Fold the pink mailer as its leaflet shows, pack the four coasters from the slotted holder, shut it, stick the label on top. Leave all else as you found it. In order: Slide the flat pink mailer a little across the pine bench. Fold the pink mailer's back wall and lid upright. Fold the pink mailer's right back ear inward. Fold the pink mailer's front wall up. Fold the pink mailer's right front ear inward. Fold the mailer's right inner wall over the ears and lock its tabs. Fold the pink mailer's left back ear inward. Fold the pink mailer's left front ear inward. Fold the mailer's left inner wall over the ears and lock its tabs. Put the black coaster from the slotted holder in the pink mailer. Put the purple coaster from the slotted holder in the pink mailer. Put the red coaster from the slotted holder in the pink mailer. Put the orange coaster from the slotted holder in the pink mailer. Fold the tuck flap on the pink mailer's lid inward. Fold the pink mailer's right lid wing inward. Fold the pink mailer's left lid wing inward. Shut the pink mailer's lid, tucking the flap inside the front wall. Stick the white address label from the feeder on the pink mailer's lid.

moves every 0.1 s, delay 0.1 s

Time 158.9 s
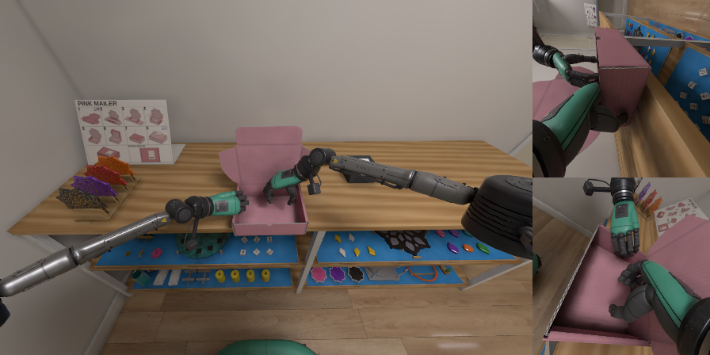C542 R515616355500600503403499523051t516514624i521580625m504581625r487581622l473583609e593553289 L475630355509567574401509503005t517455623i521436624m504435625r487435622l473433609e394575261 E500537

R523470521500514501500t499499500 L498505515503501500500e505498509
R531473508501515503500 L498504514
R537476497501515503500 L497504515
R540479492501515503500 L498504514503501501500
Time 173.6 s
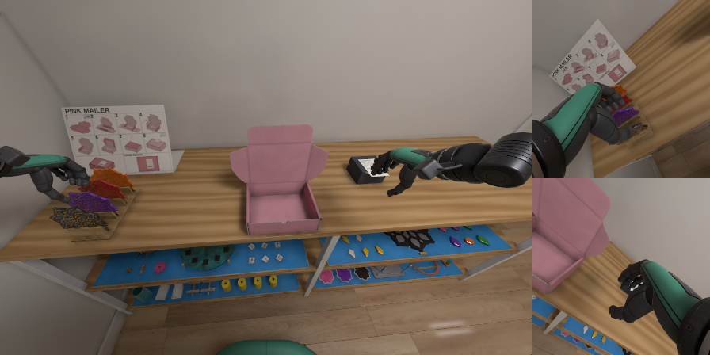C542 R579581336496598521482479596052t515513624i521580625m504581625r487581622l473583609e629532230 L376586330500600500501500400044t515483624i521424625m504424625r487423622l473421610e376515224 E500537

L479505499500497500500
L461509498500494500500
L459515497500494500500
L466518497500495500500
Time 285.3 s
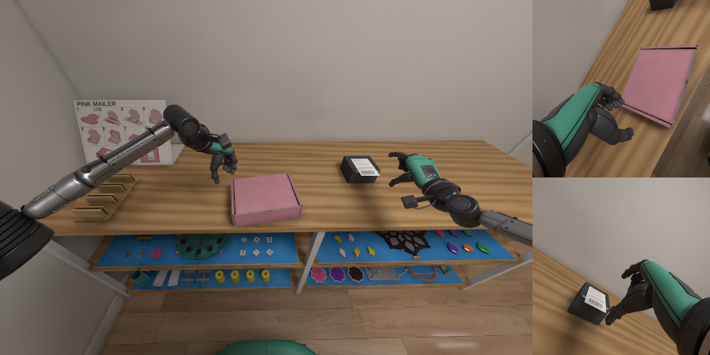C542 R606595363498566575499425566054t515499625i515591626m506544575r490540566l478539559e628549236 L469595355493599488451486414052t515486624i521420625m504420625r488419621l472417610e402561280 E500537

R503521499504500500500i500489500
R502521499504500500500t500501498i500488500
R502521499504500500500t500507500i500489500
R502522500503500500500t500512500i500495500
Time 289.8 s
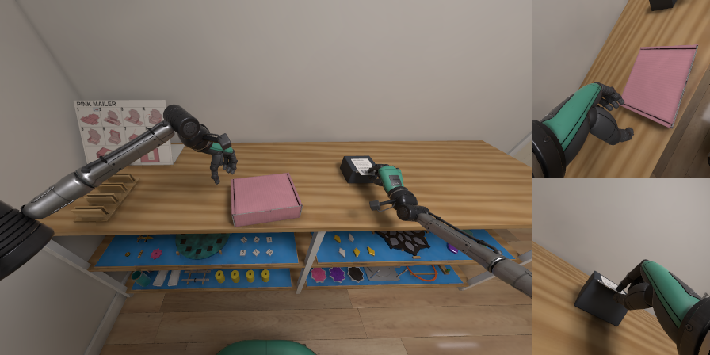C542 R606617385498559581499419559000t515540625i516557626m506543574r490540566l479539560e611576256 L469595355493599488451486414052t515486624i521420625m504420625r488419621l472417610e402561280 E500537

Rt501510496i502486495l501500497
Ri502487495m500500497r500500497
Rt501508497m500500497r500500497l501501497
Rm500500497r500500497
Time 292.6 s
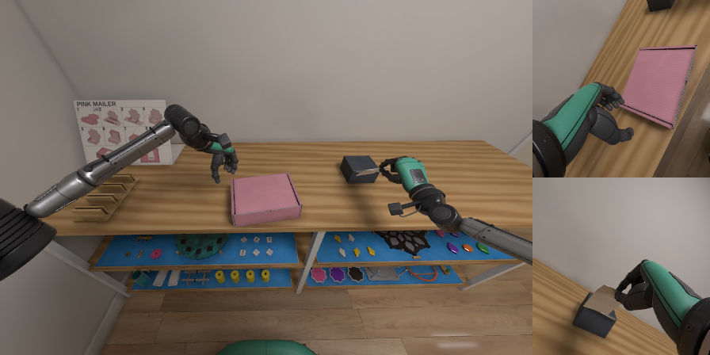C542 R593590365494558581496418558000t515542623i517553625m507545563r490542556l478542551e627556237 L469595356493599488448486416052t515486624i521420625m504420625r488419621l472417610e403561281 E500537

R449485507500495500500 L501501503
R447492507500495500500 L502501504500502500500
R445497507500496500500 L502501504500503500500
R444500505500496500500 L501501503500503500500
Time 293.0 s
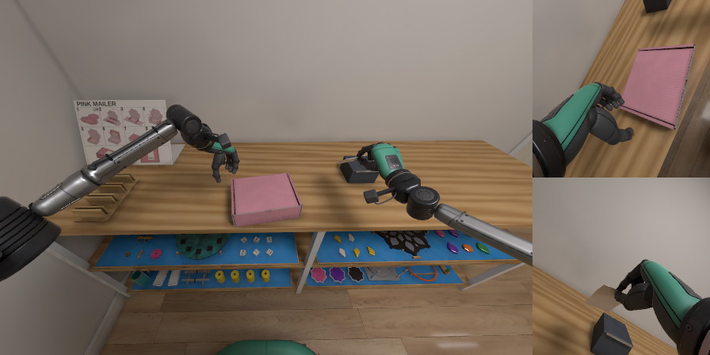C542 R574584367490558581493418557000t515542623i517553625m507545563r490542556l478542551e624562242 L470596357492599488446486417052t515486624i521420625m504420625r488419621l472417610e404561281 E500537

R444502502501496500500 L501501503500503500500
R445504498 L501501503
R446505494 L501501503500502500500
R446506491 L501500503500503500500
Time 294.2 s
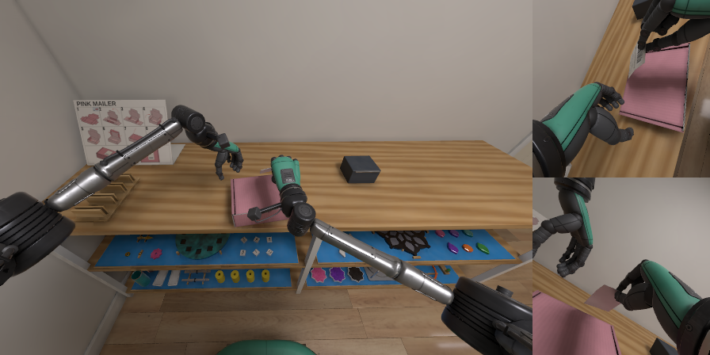C542 R506591361485556582491417555000t515542623i517553625m507545563r490542556l478542551e590591264 L472597361492599489436487424052t515486624i521420625m504420625r488419621l472417610e408561284 E500537

hold
hold
hold
L499500500
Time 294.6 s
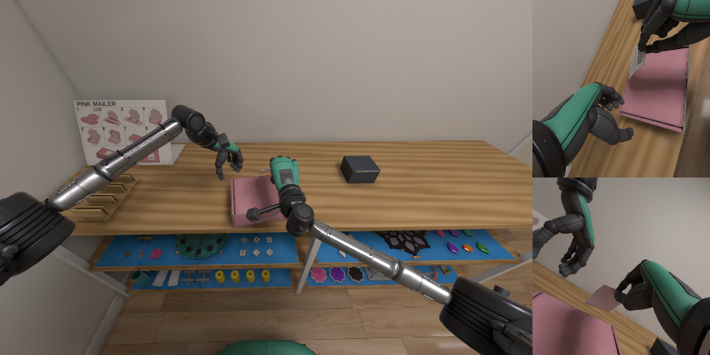C542 R506591361485556582491417555000t515542623i517553625m507545563r490542556l478542551e589591264 L472597361492599489436486424052t515486624i521420625m504420625r488419621l472417610e407561284 E500537

R500499500 L499500500
Rt502508497r500501500 L499500500
hold
hold
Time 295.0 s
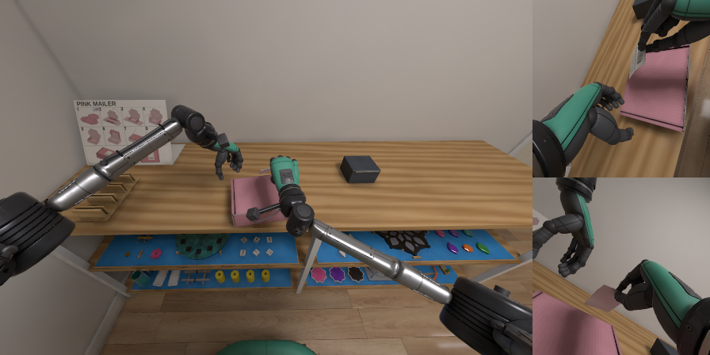C542 R506591361485556582491417555000t515542623i517553625m507545563r490542556l478542551e590591264 L471597361492599489436487424052t515486624i521420625m504420625r488419621l472417610e407561284 E500537

R498510497499504504500
R496520494499507508500
R497521494499506507500
R499517496500503503500
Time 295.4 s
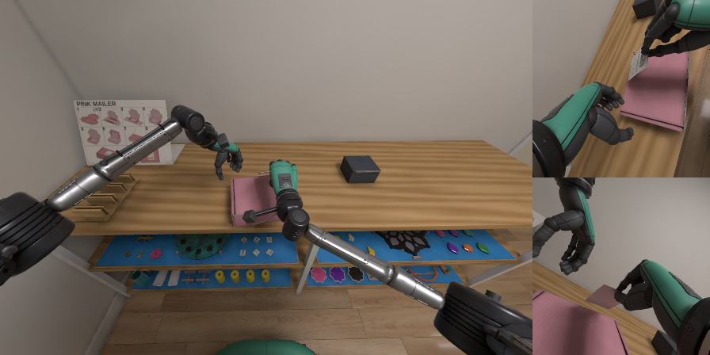C542 R505596359486556582500417556000t515542623i517553625m507545563r490543556l478542551e585595261 L471597361492599489437486424052t515486624i521420625m504420625r488419621l472417610e407561284 E500537

R501516494503501501500
R502517490506500501500
R503519488507500501500
R502519488508500501500
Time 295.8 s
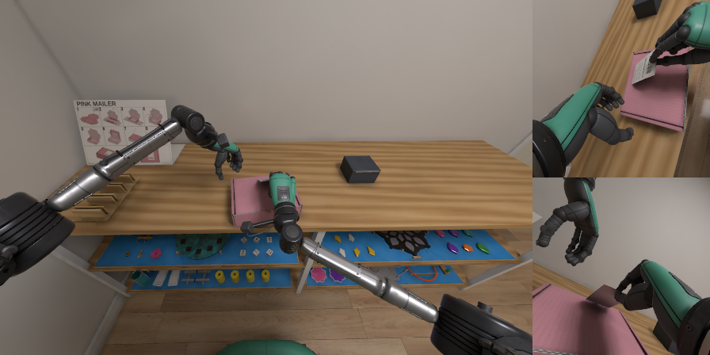C542 R506603356486551585503415552000t515542623i517553625m507545563r490543556l478542551e585597257 L471597361492599489437487424052t515486624i521420625m504420625r488419621l472417610e407561284 E500537

R502519489508500502500
R501518491507500502500
R500512494505500501500
R500504498502500500500
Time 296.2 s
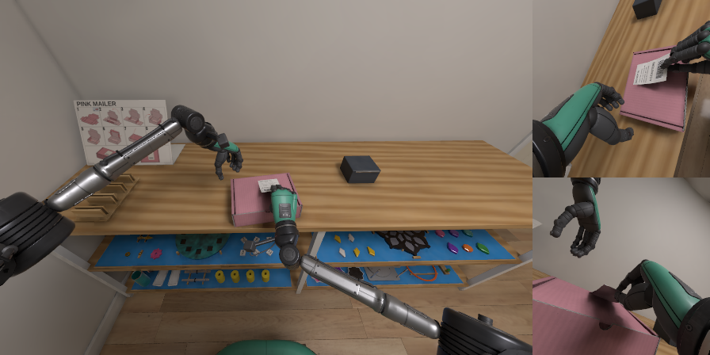C542 R506611352485541590505410542000t515542623i517553625m507545563r490543556l478542551e584599254 L471597361492599489437487424052t515486624i521420625m504420625r488419621l472417610e407561284 E500537

hold
hold
Rt501506498i501493498 L519506502
Rt500502499i500498499 L538514504
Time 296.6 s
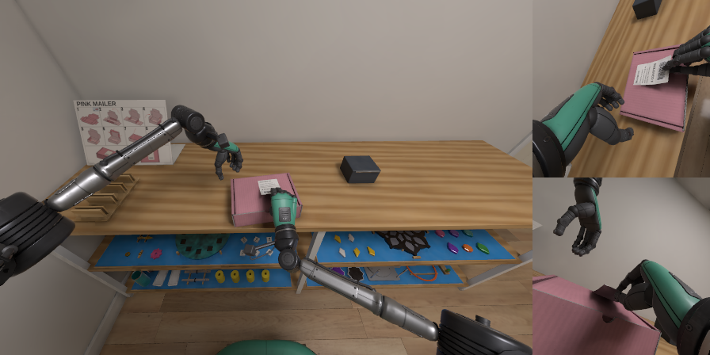C542 R506611352485541590505409542000t515542623i517553625m507545563r490543556l478542551e584599254 L472598361492599489437487424052t515486624i521420625m504420625r488419621l472417610e409562285 E500537

R501500500t500499500i500501500 L547517505500500501500e531503515
Rt500499500 L545517506
Rt500498500i500502500 L541518505
Rt500497500i499503500 L535522504
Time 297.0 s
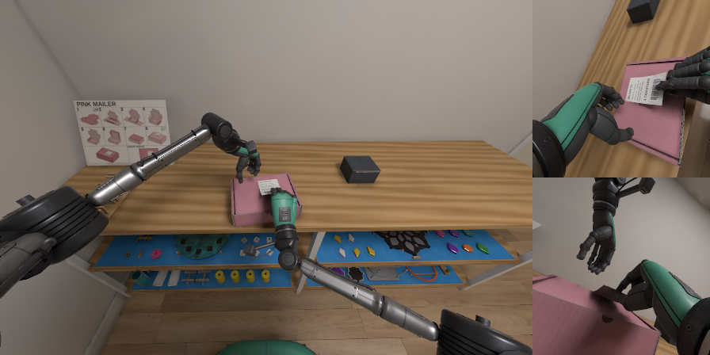C542 R506611352485541590505409542000t515541623i516554625m507545563r490543556l478542551e584599254 L489604363491599489437486424052t515486624i521420625m504420625r488419621l472417610e420563289 E500537

Rt500493500i499506500m500500502r500499501l500499501 L521525503
Rt500485500i499511500m500498506r500500503 L507524501
Rt500484501m500499504r500498506l500499504 L500516499
Rt500486501i499507501m500499507r500499504l501497505
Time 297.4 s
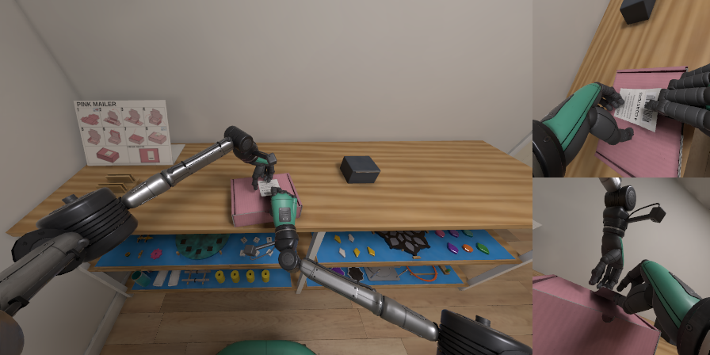C542 R506612352485541590505409542007t515531624i516562625m507544566r490543558l478541552e584599254 L499615365491599489437485424052t515486624i521420625m504420625r488419621l472417610e428567291 E500537

Rt500491500m500501504r500497504l501498506
Rr500498504
R501499498t501498500m500500502l500501503 L500500500
R505498486t501501500l500500502 L500501500
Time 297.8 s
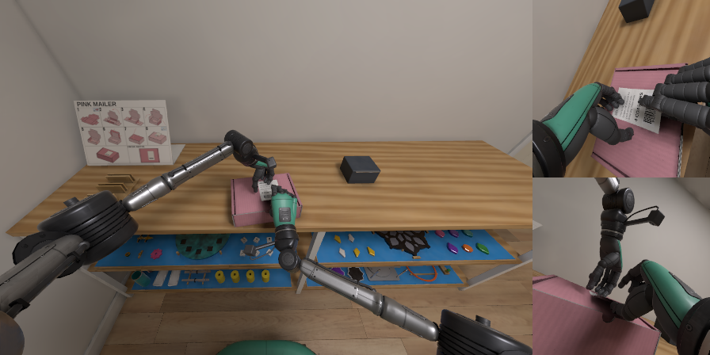C542 R506611352485541590505409542021t515520624i515567626m507545571r490539564l478539558e584599254 L499616365491599489437486424052t515486624i521420625m504420625r488419621l472417610e428567291 E500537

R511496474t501503501m499500502r500501501e519496487 L500503500
R520492471500499498500t500504500m499500502r500501501e530490485
R530489476499498496500t499504500
R541487488499496494500t499504500 Li500498500
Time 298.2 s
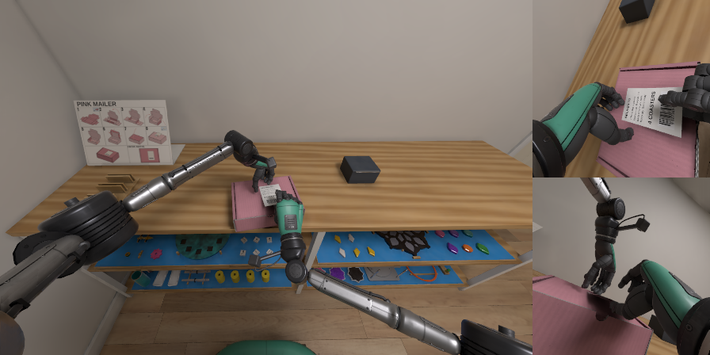C542 R513609342485541590502409542018t516522624i515567626m506544573r490540566l478539559e596595248 L499616365492599490437487424051t515486624i521421625m504420625r488419621l472417610e428567291 E500537

R545486498499495492500m500500501
R530490502t499503500 Li501497500
R510495501500499498500
hold
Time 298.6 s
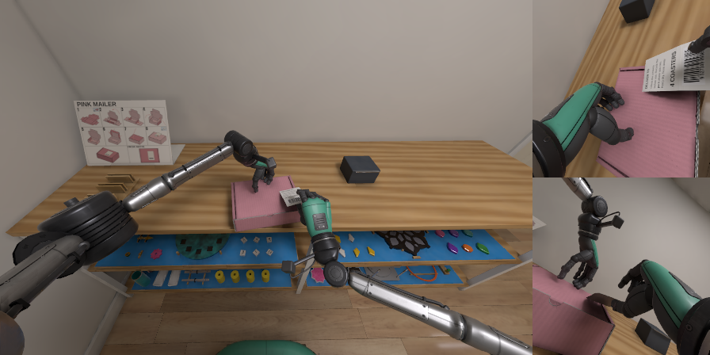C542 R527605340484544588493410543015t515526624i515567626m506544574r490540566l478539559e608586244 L499616365491599490437487424051t515486624i521421625m504420625r488419621l472417610e428567291 E500537

R499500501t500501500 Lm500499501
Li500497501
Li500497501
hold
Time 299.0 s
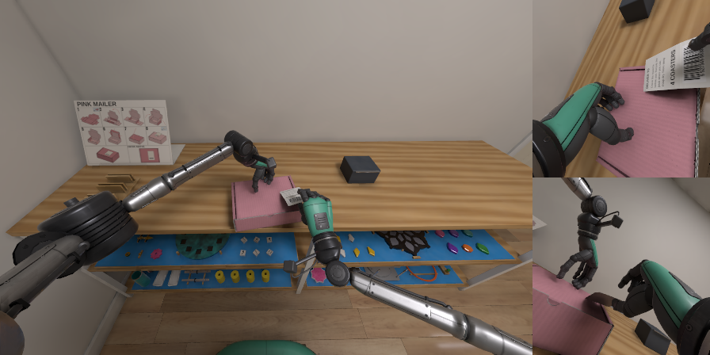C542 R527605340484544588492410543013t515527624i515567626m506544574r490540566l478539559e608586245 L499616365492599490437487424051t515486624i521420626m504420625r488419621l472417610e428567291 E500537

R500497500
R500491500
R498484502499501502500 L499498499i500497500
R491479506499504506500t501499500 L497484499
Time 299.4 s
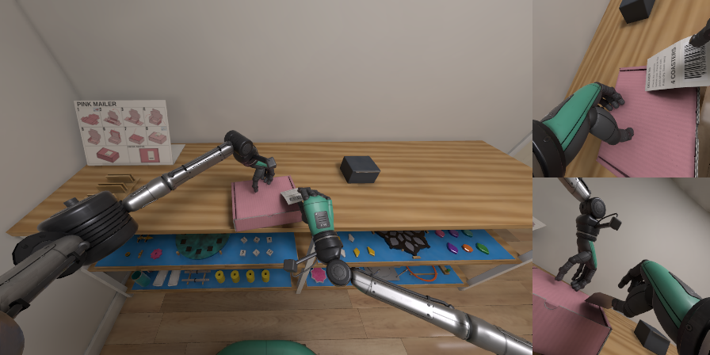C542 R527601341484544588494410544013t515527624i515567626m506544574r490540566l478539559e609585245 L499615365491599490437487424052t515486624i521419626m504420626r488419621l472417610e428567291 E500537

R481480509499505509500 L492471498
R472489512499504506500e473518517 L482470493i500502499m500500499
R466498514 L474475489
R464502515 L470479488i500502500e470492491
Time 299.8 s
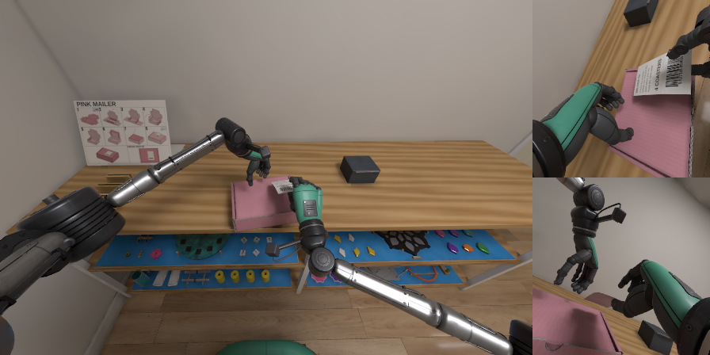C542 R518596345485544589504411545014t515526624i515567626m506544574r490540566l478539559e601591249 L493605363491599490437486424052t515487624i521419625m504419625r488419621l472417610e423564290 E500537

R469502513 L473483489499499500500
R483501507 L485490493
R495500502 L496497497
Rt499500500
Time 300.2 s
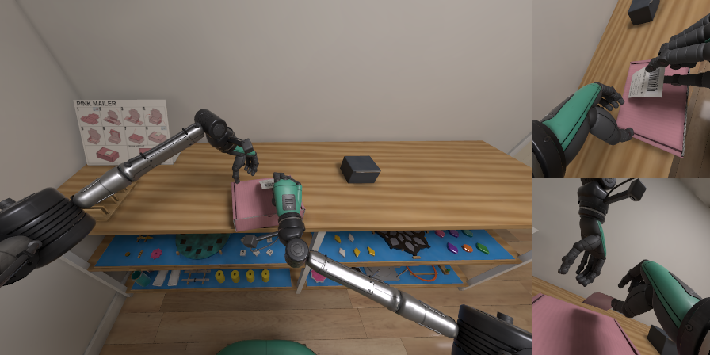C542 R508596349485544589503411545014t516526625i515567626m506544574r490540566l478539559e590596255 L485599359491599489438486423052t515487624i521420626m504419625r488419621l472417610e414562287 E500537

hold
hold
hold
hold
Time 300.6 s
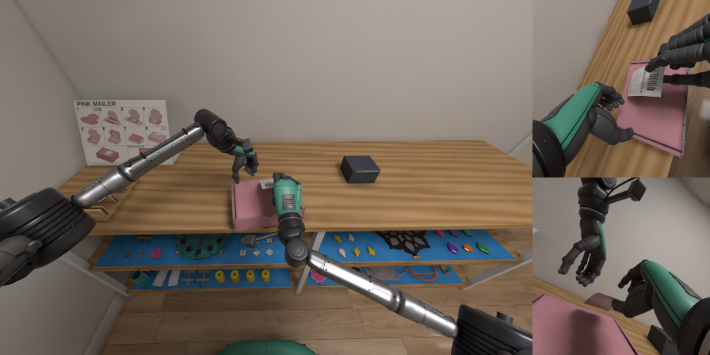C542 R508597349485544589503411545014t515526624i515567626m506544574r490540566l478539559e590596255 L484599359491599489437486423052t515487624i521420626m504419625r488419621l472417610e414562287 E500537

hold
R500500500t500500499
hold
R499505501 L505501500
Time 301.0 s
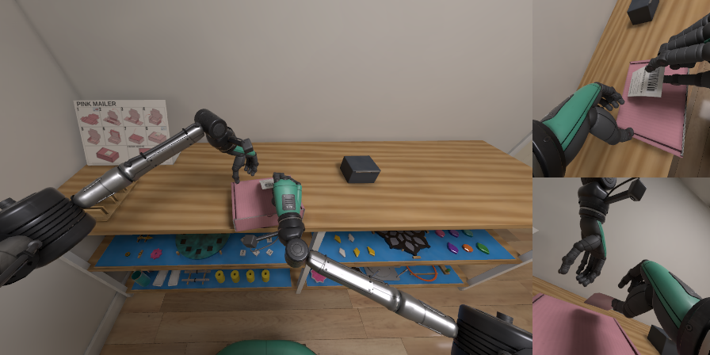C542 R507597349485544589503411545014t515526624i515567626m506544574r490540566l478539559e590596255 L484599359491599489437486423052t515487624i521420626m504419625r488419621l472417610e414562287 E500537

R499515502 L517504499
R499521502498499500500 L526508498
R501519499495499500500t500500501 L527510498
R501516497492500499500 L522511497
